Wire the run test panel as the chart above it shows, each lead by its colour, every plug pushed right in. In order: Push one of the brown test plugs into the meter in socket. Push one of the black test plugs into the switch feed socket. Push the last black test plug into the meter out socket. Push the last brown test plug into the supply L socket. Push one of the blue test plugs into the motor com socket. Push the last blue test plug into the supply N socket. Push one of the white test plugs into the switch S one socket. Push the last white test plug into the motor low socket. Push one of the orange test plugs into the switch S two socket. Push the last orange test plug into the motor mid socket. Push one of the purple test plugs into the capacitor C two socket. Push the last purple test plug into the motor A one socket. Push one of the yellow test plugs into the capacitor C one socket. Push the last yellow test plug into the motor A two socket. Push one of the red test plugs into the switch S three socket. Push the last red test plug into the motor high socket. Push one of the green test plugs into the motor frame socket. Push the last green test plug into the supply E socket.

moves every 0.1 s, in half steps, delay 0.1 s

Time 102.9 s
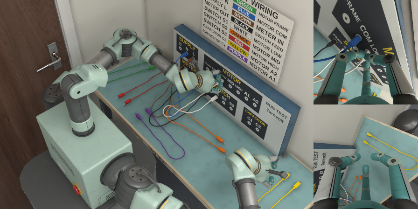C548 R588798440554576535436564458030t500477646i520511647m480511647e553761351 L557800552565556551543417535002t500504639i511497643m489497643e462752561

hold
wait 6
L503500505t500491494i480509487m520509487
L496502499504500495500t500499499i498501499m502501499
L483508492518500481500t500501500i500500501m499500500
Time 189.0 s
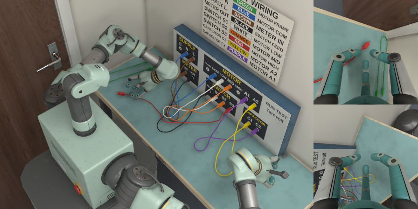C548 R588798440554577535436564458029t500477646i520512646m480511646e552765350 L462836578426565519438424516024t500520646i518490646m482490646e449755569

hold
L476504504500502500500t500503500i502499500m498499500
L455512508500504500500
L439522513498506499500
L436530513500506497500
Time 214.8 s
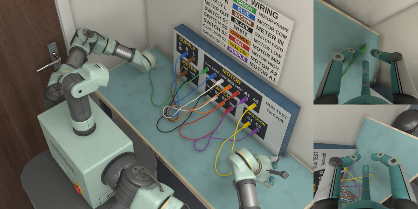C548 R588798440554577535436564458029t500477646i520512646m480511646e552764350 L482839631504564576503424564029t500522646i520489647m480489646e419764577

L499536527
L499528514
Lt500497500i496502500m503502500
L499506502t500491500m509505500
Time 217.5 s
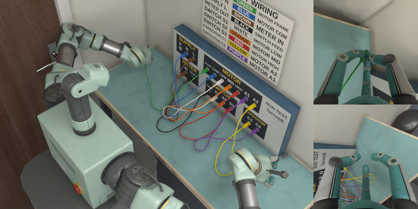C548 R588798440554576535436564458029t500477646i520512646m480511646e552764350 L481820619526562574521421558003t500505641i512497644m490498644e401755577

L545392382507576495500
L564400387507574495500
L590416406505568497500
L609436430505556497500
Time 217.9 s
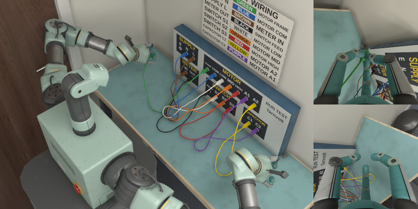C548 R588798440554577535436564458029t500477646i520512646m480511646e552764350 L490805601554559560540419544003t500505641i512497644m490497644e391750576

L610460470502538497500i464512469m535513469e569472509
L596482502e575478508
L563494517e559490506
Re502504504 L533498513t500486491
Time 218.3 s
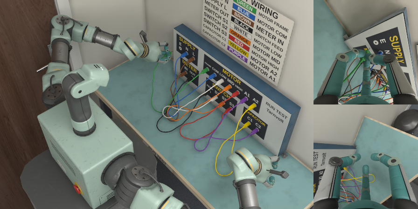C548 R588799441554577535436564458029t500477646i520512646m480511646e552764350 L506800598564558551545418536002t500505641i512497644m490497644e401747577

L511496506
hold
Lt500487492i463512468m536513468
hold
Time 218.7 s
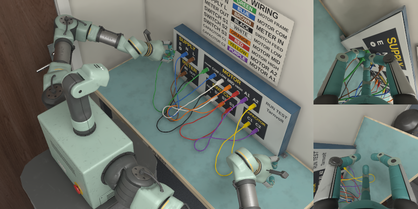C548 R588798440554577535436564458029t500477646i520512646m480511646e552764350 L508800599564557551545418536002t500505641i512497644m490497644e402747577

hold
L508500506502502497500
L516500512505504497500
L519500515
L517498514
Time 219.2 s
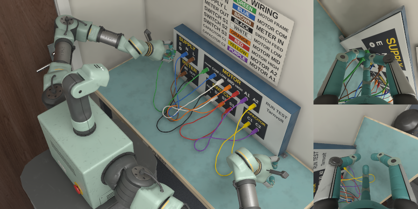C548 R588798440554577535436564458029t500477646i520512646m480511646e552764350 L510800600565556551544417534002t500505641i512497644m490497644e404748577

L515498510t500488493i462512467m536513467
L514496511
L514496511
L514496511
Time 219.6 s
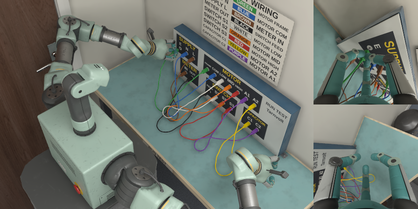C548 R588798440554577535436564458029t500477646i520512646m480511646e552764350 L512800602566555551545417533002t500505641i512497644m490497644e406748578

L516498512
L519498515t500489493i463512468m537513466
L519498515
L520498516m536512468
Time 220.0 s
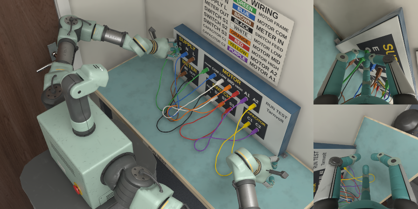C548 R588798440554576535436564458029t500477646i520512646m480511646e552764350 L514800603566556551545417533002t500504641i512496644m490497644e408748578

hold
Lt500491494
Lt500484488i467516472m532517472
hold
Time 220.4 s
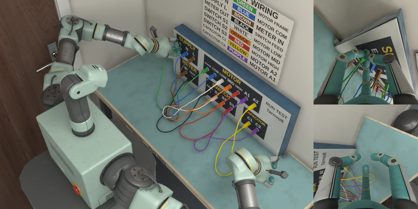C548 R588798440554576535436564458029t500477646i520512646m480511646e552765351 L515800604566556551545417533002t500504640i512496644m490496644e409748578

hold
L503500502t500492495i481509488m518509488
L495500496t500501500i499500500m501499500
L492500494t500502501i501499500m499498500
L489498489501502498500m500499500
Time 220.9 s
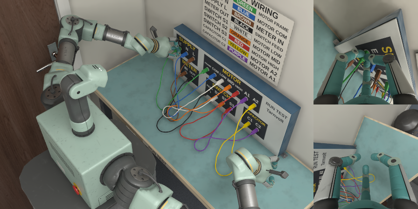C548 R588798440554577535436564458029t500477646i520512646m480511646e552765351 L515800604566555551545417533004t500504640i513495645m489497644e409748578

L476488481505506491500t500502501i500499500m500498500
L464478471511512483500t500503500i501499500m498498500
L456470468519520469500t500518503i510492501m488491501
L457468471526528457500t500527504i520485500m479486501
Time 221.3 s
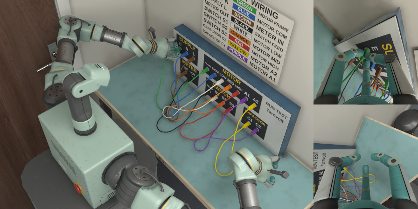C548 R588798440554577535436564458029t500477646i520512646m480511646e552764350 L512799602570551550541414529009t500508641i516494645m487495644e401751577

L460474476526532454500t500533505i524483501m475484502
L465476480523536455500t500528503i521486501m478486502
L466478481518538461500t500518501m486491501
L466478481512540472500t500509500
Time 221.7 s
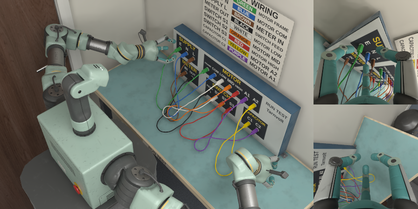C548 R588798440554577535436564458029t500477646i520512646m480511646e552764350 L507793598587525542523403511074t500544647i540477647m461478647e386760575

L466478478508542481500
L465476480505544494500
L465478480503544510500t500501500m499499500
L464476481499544524500
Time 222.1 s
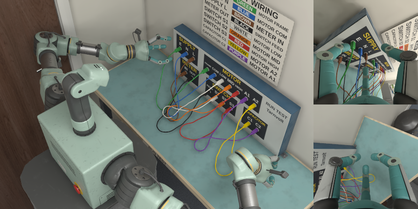C548 R588798440554577535436564458029t500477646i520512646m480511646e552764350 L502790594597514522514401504084t500550647i544475647m457475647e377763571

L466472478497542536500e486444499
L466472478498538544500
L463474479500534548500
L458474479501526544500
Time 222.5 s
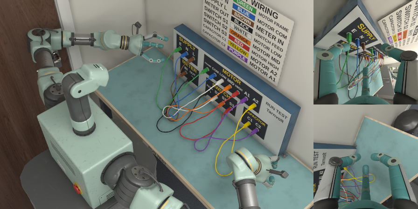C548 R588798441554577535436564458029t500477646i520512646m480511646e552764350 L497787591595532500532405499084t500550647i544475647m457475647e375755571

L459474478501520537500
L470480484
L482488488
hold
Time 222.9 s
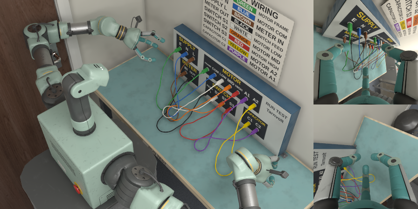C548 R588798441554577535436564458029t500477646i520512646m480511646e552764350 L492784588587549491549413494084t500550647i544475647m457475647e373751570

L498496496500502503500
hold
R498498499
hold
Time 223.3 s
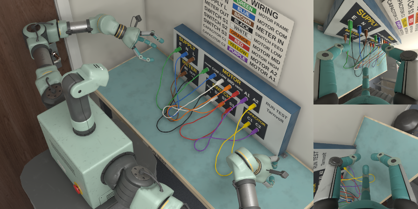C548 R588798441554577535436564458029t500477646i520512646m480511646e552764350 L491784587586550490550414494084t500550647i544475647m457475647e374751570

hold
hold
hold
L500496497
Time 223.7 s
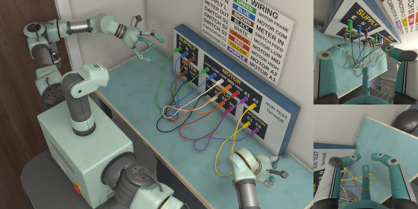C548 R588798441554577535436564458029t500477646i520512646m480511646e552764350 L491784587586550490550414494084t500550647i544475647m457475647e374751570

hold
hold
hold
hold
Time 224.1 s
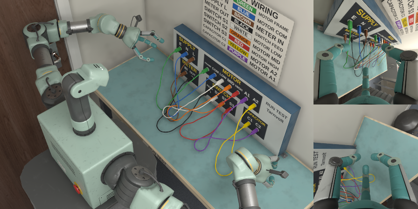C548 R588798441554577535436564458029t500477646i520512646m480511646e552764350 L491784587586550490550414494084t500550647i544475647m457475647e374751570

done
